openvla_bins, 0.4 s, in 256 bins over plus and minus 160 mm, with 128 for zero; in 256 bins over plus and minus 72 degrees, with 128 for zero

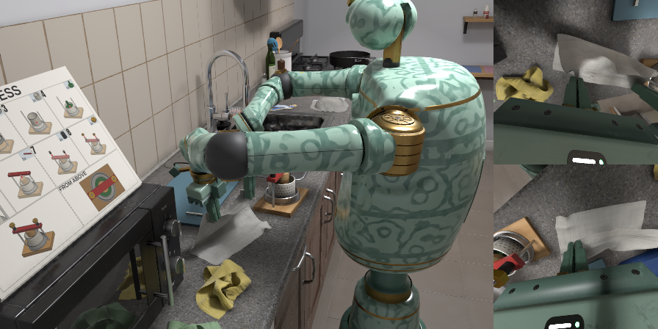R 9 84 1358, 2 93 37, -58 31 -75, 2. L -82 132 1238, 15 83 54, 56 -52 65, 2. Base. Camera 726, -4 -92 -39

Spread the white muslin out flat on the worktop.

126 125 128 128 128 128 9 127 126 128 128 128 128 0 128 128 128
